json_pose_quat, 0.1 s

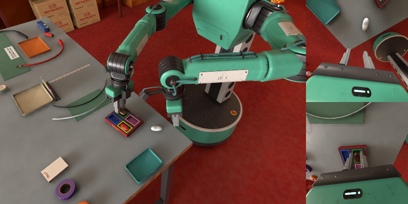R 794 122 35, 19 7 -98, -94 -28 -20, 20. L 672 335 103, -12 8 -99, -61 -79 1, 41. Camera 987 644 652, -39 -56 -73, -82 58 -1
{"right": {"position": [0.794, 0.122, 0.035], "rotation": [0.085, -0.797, 0.596, -0.058], "gripper": 0.020}, "left": {"position": [0.672, 0.335, 0.103], "rotation": [0.018, -0.944, 0.323, 0.069], "gripper": 0.041}}

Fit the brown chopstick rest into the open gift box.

{"right": {"rotation": [0.084, -0.797, 0.596, -0.057], "gripper": 0.035}}
